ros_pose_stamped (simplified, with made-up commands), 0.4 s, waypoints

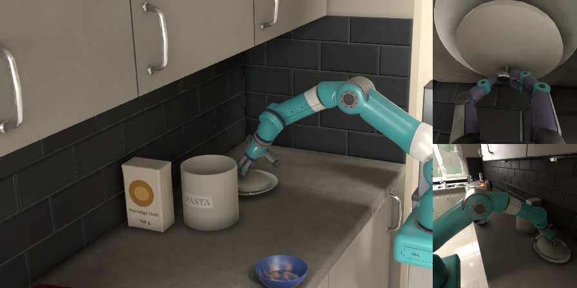R -12 -616 63, -16 -53 -83, 99 -12 -11, 23, tips 0 -22 122, 10 15 124, -10 15 123. Camera 1725 308 846, -81 -48 -33, -49 87 -4
pose: {position: {x: -0.0119, y: -0.6157, z: 0.0628}, orientation: {x: 0.704, y: 0.648, z: -0.249, w: 0.149}}
gripper: {position: 0.0225}
thumb: {thumb_x: 0.0000, thumb_y: -0.0219, thumb_z: 0.1224}
index: {index_x: 0.0097, index_y: 0.0151, index_z: 0.1237}
middle: {middle_x: -0.0097, middle_y: 0.0150, middle_z: 0.1233}

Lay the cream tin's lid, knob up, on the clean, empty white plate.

pose: {position: {x: 0.0064, y: -0.5907, z: 0.0873}, orientation: {x: 0.683, y: 0.671, z: -0.239, w: 0.161}}
gripper: {position: 0.0872}
thumb: {thumb_x: 0.0000, thumb_y: -0.0524, thumb_z: 0.1225}
index: {index_x: 0.0097, index_y: 0.0511, index_z: 0.1226}
middle: {middle_x: -0.0097, middle_y: 0.0498, middle_z: 0.1236}
